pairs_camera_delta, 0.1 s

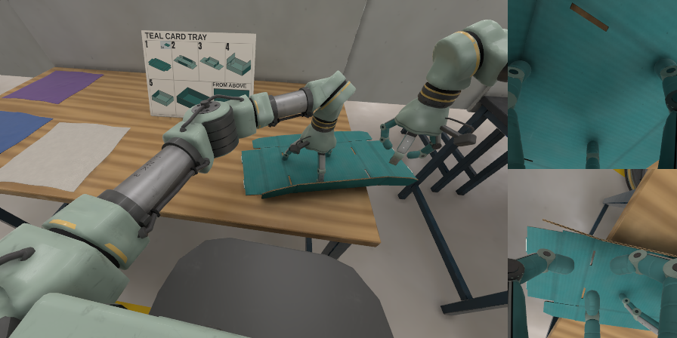R 366 -34 517, 0 70 72, -98 -13 13, 44, tips 0 -30 133, 26 15 133, -26 15 132. L 177 -13 631, 0 66 75, -91 -31 27, 142, tips 0 83 146, 70 -42 146, -72 -41 146. Base. Head 10 48. Camera 1279, 0 -66 -75

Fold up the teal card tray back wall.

R: position x=+0 y=+0 z=+6 rotation rx=-4.0 ry=+5.2 rz=+6.0 grip=+1 index index_x=+0 index_y=+0 index_z=+0 middle middle_x=+0 middle_y=+0 middle_z=+0 | L: position x=-6 y=+18 z=-7 rotation rx=-0.1 ry=+3.6 rz=+4.2 thumb thumb_x=+0 thumb_y=-1 thumb_z=+0 index index_x=+1 index_y=+1 index_z=+0 middle middle_x=+1 middle_y=+0 middle_z=+0 | base forward=+0 left=+0 turn_left=+0.0
